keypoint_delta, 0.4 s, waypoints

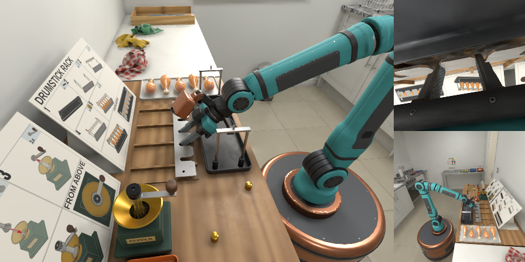R -38 508 561, -73 68 -7, 10 0 -99, 49. Camera 1394, 1 65 76, 100 -1 0

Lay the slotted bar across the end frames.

R501428500501501490499500510
